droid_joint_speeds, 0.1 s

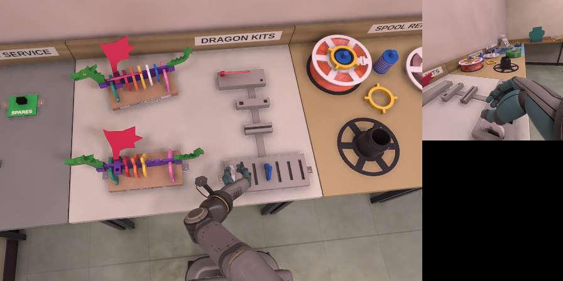R joints -4 7 26 138 94 -59 22, 448 27 113, 77 0 -64, 0 -100 0, 14, tips 13 26 105, 18 53 105, 4 53 105. Torso joints 503. Base. Camera 213 139 981, 35 -6 -93, -11 -99 3

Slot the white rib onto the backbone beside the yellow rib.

[-0.02, 0.24, -0.04, -0.02, -0.20, -0.06, 0.24, 0.82, 0.000, 0.000, 0.000, 0.000, 0.000, 0.000, 0.000, 0.000, 0.000, 0.000, 0.000, 0.000, 0.00]
